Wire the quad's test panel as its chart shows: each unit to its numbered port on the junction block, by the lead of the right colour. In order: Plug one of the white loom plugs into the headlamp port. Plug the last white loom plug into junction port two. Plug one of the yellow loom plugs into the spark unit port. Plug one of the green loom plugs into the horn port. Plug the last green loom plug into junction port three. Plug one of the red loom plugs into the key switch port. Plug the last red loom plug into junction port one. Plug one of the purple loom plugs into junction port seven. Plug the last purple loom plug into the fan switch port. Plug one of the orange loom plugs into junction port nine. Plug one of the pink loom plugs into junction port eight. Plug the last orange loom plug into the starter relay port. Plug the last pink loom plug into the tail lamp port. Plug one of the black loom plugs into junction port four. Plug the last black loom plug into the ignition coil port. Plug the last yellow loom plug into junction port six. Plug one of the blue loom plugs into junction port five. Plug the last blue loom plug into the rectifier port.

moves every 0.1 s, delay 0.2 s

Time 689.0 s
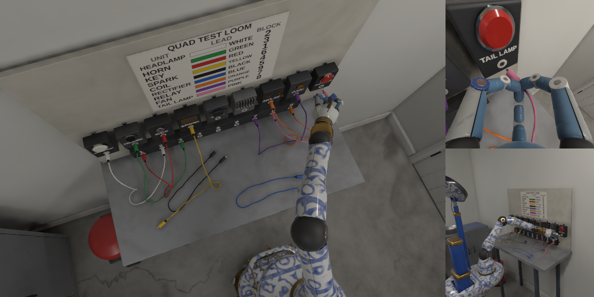C571 R602761391532542585578540452000t500494631i508503634m492503634e560708264

R497499506501502500500
R498501505501501500500
R499501505
R499502504t500510493
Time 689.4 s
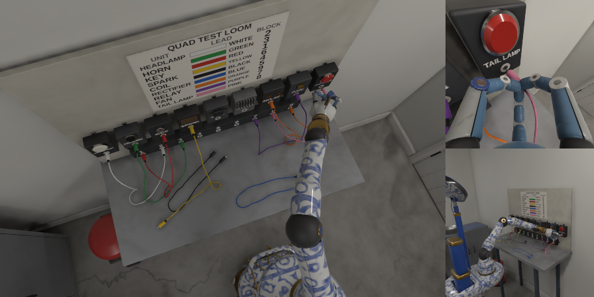C571 R600761393534541585577540450000t500494631i508503634m492503634e557711266

R500502504
R499500504t500511492i480489481m521490481
Rt500512491i478488478m523488478
Rt500514489i476487475m525487475
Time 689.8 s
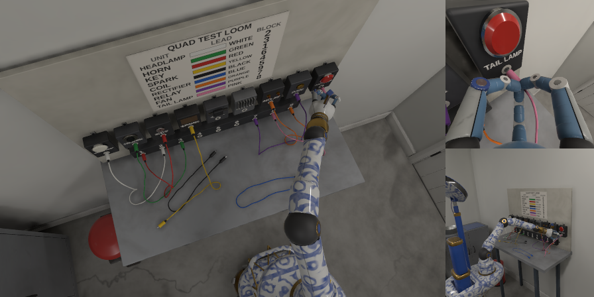C571 R600761395534540585576541450000t500494630i508504634m492503634e557713267

R499500502i475486474m525487474
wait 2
R498500505
R497500507
R497500507
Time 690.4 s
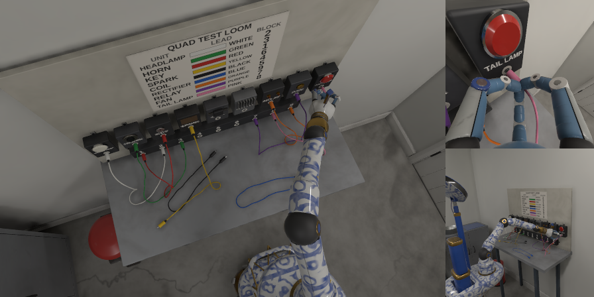C571 R600761395534540585576541450000t500494630i508504634m492504634e557713267

R496500507
R496500508
Rt500514489
R496500508m526486474
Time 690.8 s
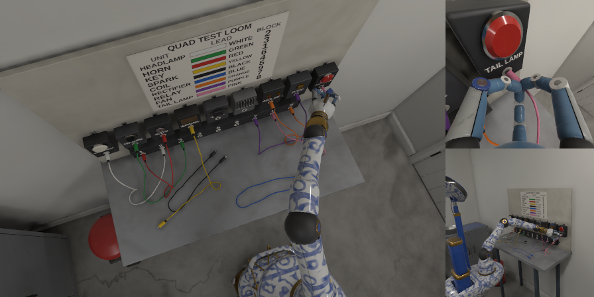C571 R600761396535541584576540449000t500495630i508505634m492504634e557714268

hold
Rm526485473
hold
R497501506
R498501503
hold
R498500502t500514488i474485473
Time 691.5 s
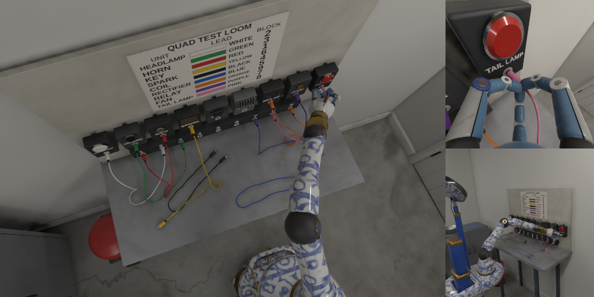C571 R600761396534541585576541450000t500496630i508505634m492505634e557713268

hold
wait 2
R498499503
R498498503
R497497503
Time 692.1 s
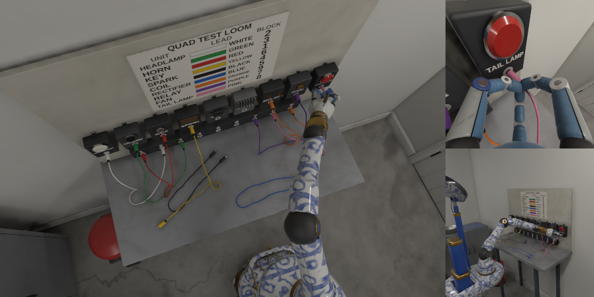C571 R600761396535541585576541450000t500495630i508505634m492505634e557713267

R496497505
R496498507
R496499508
R497501508
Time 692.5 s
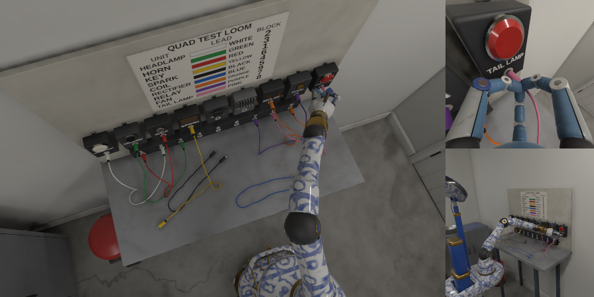C571 R600760396535541584576540449000t500496630i508505634m492505634e557713268

R498501507
R499503507
R499505507
R499506507
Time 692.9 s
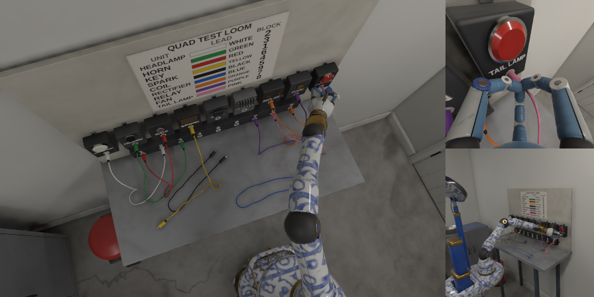C571 R599760397535541584576540449000t500496630i508505634m492505634e557714268

R499506507
hold
hold
R498502507
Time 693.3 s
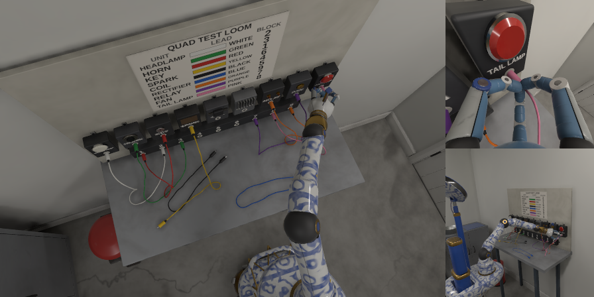C571 R599761397535540585576541450000t500496630i508505634m492505634e557714269

R497500507
R498500504
R499501501
R500501500
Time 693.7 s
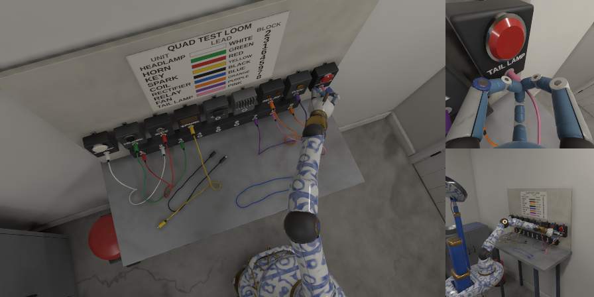C571 R599761397535540585576541450000t500496630i508505634m492505634e557714268

R500501500
hold
R500501500
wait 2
Rt500512490i477487476m524487476
R499500500t500501496i489493487m511494487
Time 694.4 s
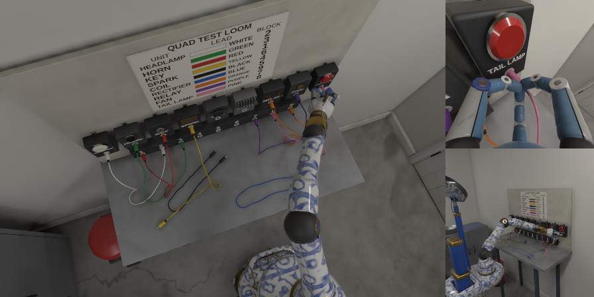C571 R599761396534540585576541450000t500495631i508505634m492504635e557714268

R500500499t500488502i504502496m496503496
R500500498t500484504i510506499m490507499
R500499495t500485504i511508500m489509500
R499497493t500490502i508506502m492505502
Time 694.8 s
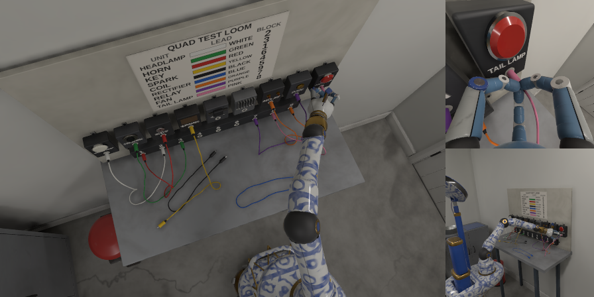C571 R599761396534540585576541450010t500486631i511506631m489506631e557713267

R497495490t500498500i503502501m497502501
R494493486t500501499
R493491485
R492491487m501499500
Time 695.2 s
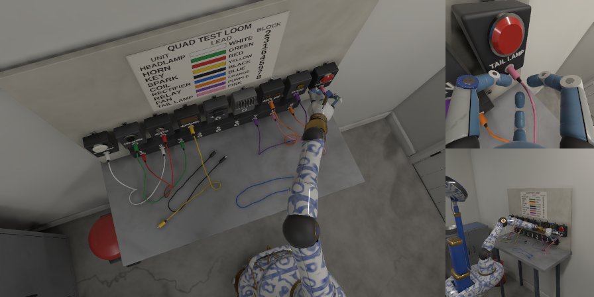C571 R598759391534540585577541450027t500478633i519511633m481511633e555710263

R494494491
R497497496
hold
hold
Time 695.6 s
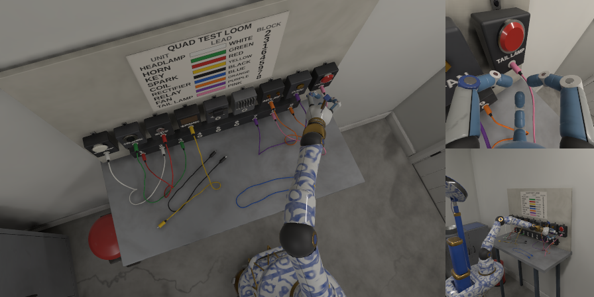C571 R595757387534540585577541450026t500479633i519511633m482510633e552708259

hold
R496497487496501498500
R492493473492502495500
R487489462488502493500
R484489457485503492500
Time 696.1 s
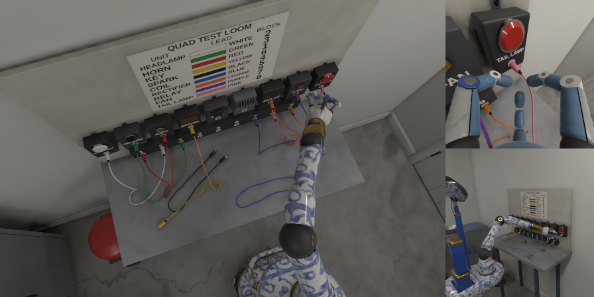C571 R594756384536543583577537448026t500479633i519511633m482510633e550705255

R481491457484503492500e485490468
R476493460483502492500e488492472
R471497465482501494500e492494479
R466501470481500495500e494498486
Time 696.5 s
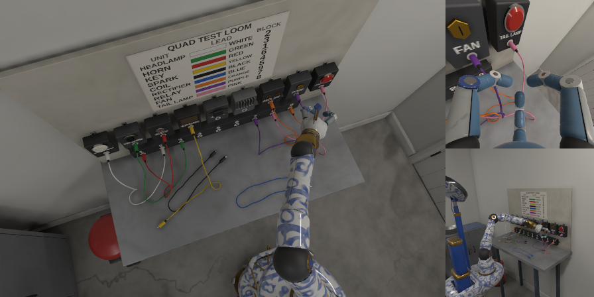C571 R587752365543554572579516441026t500479633i519511633m482510633e544700241

R460505474482499495500e493501492
R456509477483498496500
R453510478484497498500
R452511478486497500500
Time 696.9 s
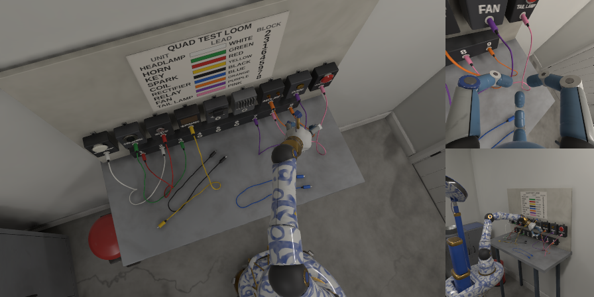C571 R571753352548567557580494441026t500479633i519511633m482510633e541700236

R453511478489496500500
R453511477490495500500
R454512475492495500500
R455513475494494500500
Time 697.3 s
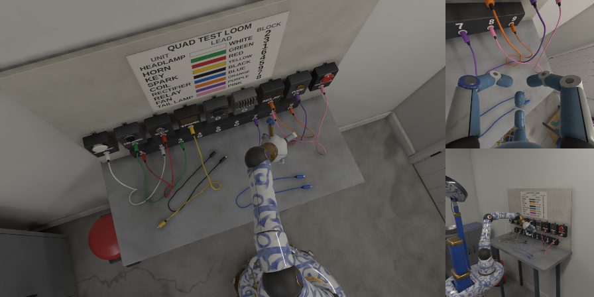C571 R551758342545576546583482448026t500479633i519511633m482510633e537701233

R454514477495494500500
R454514479496494499500
R453516480497494499500
R453517481498494498500
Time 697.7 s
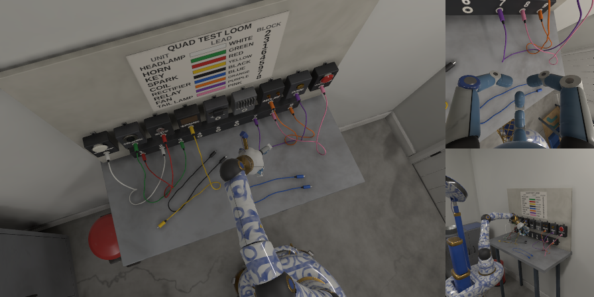C571 R530764331542579544588477457026t500479633i519511633m482510633e532703228

R453517484499494497500
R453518486499494497500
R453519488499494496500
R455520493500495496500
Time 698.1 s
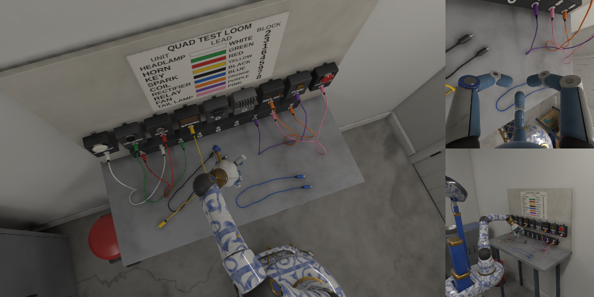C571 R510772323541579546590473466026t500479633i519511633m482510633e524711225

R465522507500497497500
R476525522500498499500
R485526531
R488526532
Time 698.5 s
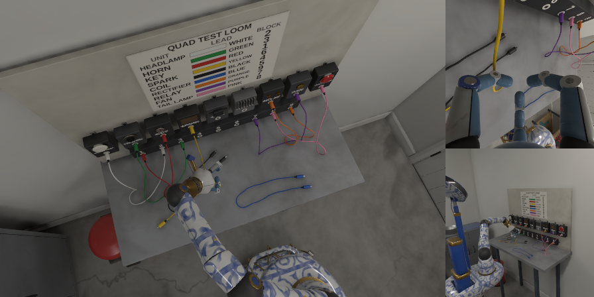C571 R492781323543577548590467471026t500479633i519511633m482510633e515725232

R492528526
R496528517
R499519509
R500509504
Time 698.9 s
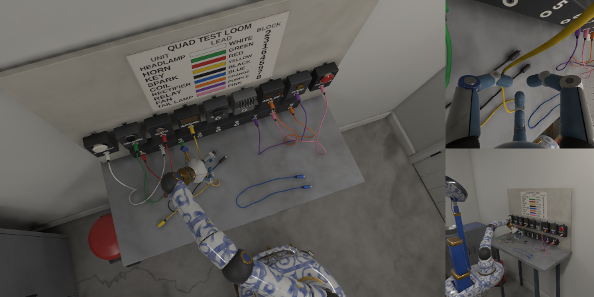C571 R487793335543577548590467472026t500479632i519511633m482510633e513738244

hold
hold
hold
R503501511500501500500
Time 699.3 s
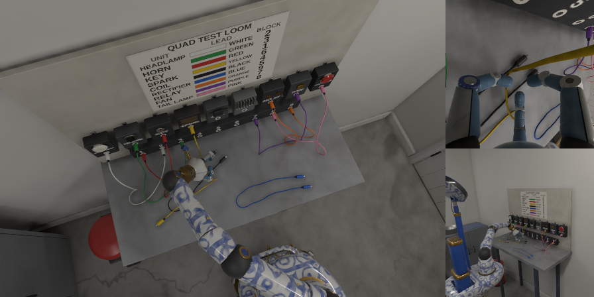C571 R487797336542577548590468472026t500479632i519511633m482510633e513739244

R507503522500502499500t500501501
R509507527500502499500
R508509524501502500500
R505512515
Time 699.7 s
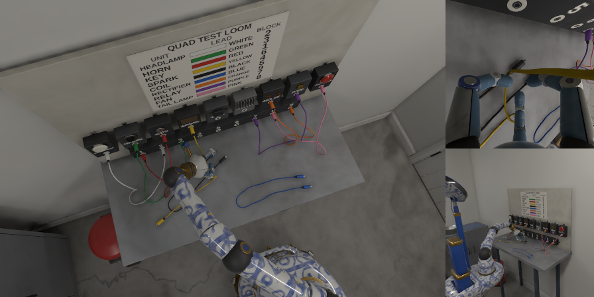C571 R489798342544577547590467470025t500479633i519511633m482510633e516746253

R502515506t500499500
R500513501500500500500
R499510499m499500500
R498506497t500497502
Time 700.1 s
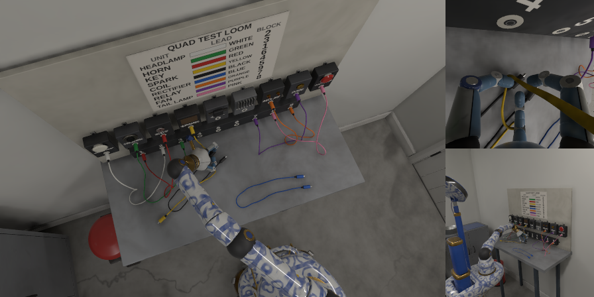C571 R490803347544576547589468469024t500481632i519511633m482510633e517752258

R496504495
R495503495t500496502m499500500
R496503496t500496502
R498504497
